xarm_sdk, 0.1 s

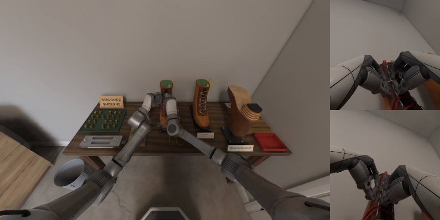R 747 -2 178, 95 24 -21, 23 -9 97, 0, tips 18 43 122, 19 59 124, 7 47 75, -11 44 66. L 750 24 178, 67 -69 -28, -41 -3 -91, 0, tips 18 -42 122, 20 -56 123, 7 -47 70, -11 -45 62. Base. Head 0 42. Camera 139 0 619, 74 0 -67, 0 -100 0
right.set_servo_cartesian([747.2, -1.8, 178.2, 102.0, -8.3, 102.2])
right.set_gripper_position(0)
right.move_thumb(18.4, 42.6, 122.2)
right.move_index(19.1, 59.3, 123.9)
right.move_middle(7.0, 46.9, 74.9)
right.move_ring(-10.9, 44.4, 66.2)
left.set_servo_cartesian([749.5, 23.7, 178.4, -107.1, -17.4, -130.6])
left.set_gripper_position(0)
left.move_thumb(18.3, -42.5, 122.1)
left.move_index(19.6, -56.3, 123.2)
left.move_middle(7.2, -47.2, 69.9)
left.move_ring(-10.9, -45.0, 62.0)
base.move(0.0, 0.0, 0.0)
head.move(0.0, 42.0)

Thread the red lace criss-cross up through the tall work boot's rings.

right.set_servo_cartesian([747.3, -1.6, 178.1, 102.0, -8.3, 102.2])
right.set_gripper_position(35)
right.move_thumb(17.3, 34.6, 122.2)
right.move_index(18.1, 66.3, 123.9)
right.move_middle(7.0, 45.9, 78.9)
right.move_ring(-10.9, 43.7, 71.2)
left.move_thumb(18.4, -47.6, 119.9)
left.move_index(20.2, -52.2, 121.2)
left.move_middle(7.1, -48.0, 69.4)
left.move_ring(-10.9, -45.6, 60.9)
base.move(0.1, 0.1, 0.0)
